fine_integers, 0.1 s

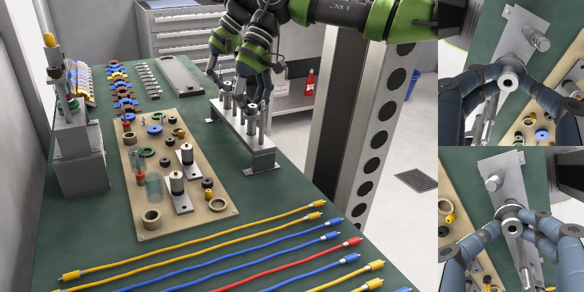R 274 -91 141, -2 1 -100, -98 18 3, 17, tips 0 -18 145, 12 16 147, -12 16 147. L 277 75 142, -2 -1 -100, 94 34 -2, 17, tips 0 16 145, 12 -18 146, -12 -18 146. Base. Camera 605 718 478, -30 -79 -53, -93 36 -2
27407,-9067,14145,20001,-24072,-388,1726,0,-1795,14480,1152,1645,14671,-1151,1638,14666,27681,7465,14152,-17991,-25588,262,1746,0,1638,14480,1152,-1799,14592,-1151,-1836,14597,0,0,0

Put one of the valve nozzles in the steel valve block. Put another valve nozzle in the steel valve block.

27364,-9056,11914,20001,-24092,-381,273,0,-412,13891,1151,364,14183,-1152,358,14178,27639,7476,12022,-18005,-25590,249,284,0,364,13985,1151,-706,14193,-1151,-754,14212,-4,-10,1
